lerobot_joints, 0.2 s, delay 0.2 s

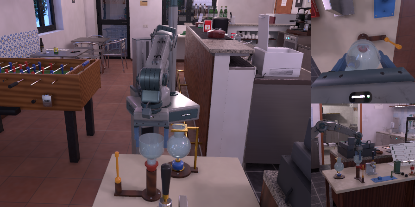R joints 14 46 -18 66 14 70 -6, 643 -256 1013, 0 0 -100, -43 -90 0, 83. Torso joints 536. Base. Camera 1400 -547 1449, -87 35 -34, 37 93 1
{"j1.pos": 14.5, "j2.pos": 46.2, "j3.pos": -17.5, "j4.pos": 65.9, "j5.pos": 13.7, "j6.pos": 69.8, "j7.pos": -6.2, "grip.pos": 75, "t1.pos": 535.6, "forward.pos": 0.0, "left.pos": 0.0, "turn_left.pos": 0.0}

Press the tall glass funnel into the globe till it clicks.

{"j1.pos": 15.0, "j2.pos": 43.8, "j3.pos": -17.8, "j4.pos": 58.8, "j5.pos": 12.7, "j6.pos": 79.0, "j7.pos": -5.1, "grip.pos": 66, "t1.pos": 535.6, "forward.pos": -0.2, "left.pos": 0.0, "turn_left.pos": 0.0}
